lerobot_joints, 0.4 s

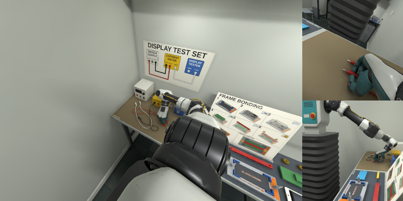R joints -5 56 71 92 -102 -107, 193 -501 -3, -26 5 -96, -7 100 7, 0, tips 18 35 107, 18 58 108, 6 43 74, -10 40 66, -21 39 60. Torso joints 455. Base. Head -55 46. Camera 36 -73 706, 40 -57 -72, -82 -57 0
{"j1.pos": -5.2, "j2.pos": 55.7, "j3.pos": 70.5, "j4.pos": 92.0, "j5.pos": -102.1, "j6.pos": -107.3, "grip.pos": 0, "thumb_x.pos": 17.7, "thumb_y.pos": 35.4, "thumb_z.pos": 106.6, "index_x.pos": 18.5, "index_y.pos": 58.3, "index_z.pos": 108.5, "middle_x.pos": 6.3, "middle_y.pos": 43.3, "middle_z.pos": 74.1, "ring_x.pos": -9.8, "ring_y.pos": 40.3, "ring_z.pos": 66.0, "little_x.pos": -21.3, "little_y.pos": 39.0, "little_z.pos": 59.6, "t1.pos": 454.8, "forward.pos": 0.0, "left.pos": 0.0, "turn_left.pos": 0.0, "pan.pos": -55.1, "tilt.pos": 45.9}

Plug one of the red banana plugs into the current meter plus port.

{"j1.pos": -5.1, "j2.pos": 55.5, "j3.pos": 70.2, "j4.pos": 91.7, "j5.pos": -102.2, "j6.pos": -107.5, "grip.pos": 0, "thumb_x.pos": 18.7, "thumb_y.pos": 43.6, "thumb_z.pos": 101.5, "index_x.pos": 20.5, "index_y.pos": 50.2, "index_z.pos": 103.4, "middle_x.pos": 6.3, "middle_y.pos": 43.3, "middle_z.pos": 70.0, "ring_x.pos": -9.8, "ring_y.pos": 40.3, "ring_z.pos": 61.9, "little_x.pos": -20.3, "little_y.pos": 39.0, "little_z.pos": 56.2, "t1.pos": 454.8, "forward.pos": -0.1, "left.pos": -0.1, "turn_left.pos": 0.0, "pan.pos": -55.1, "tilt.pos": 45.9}
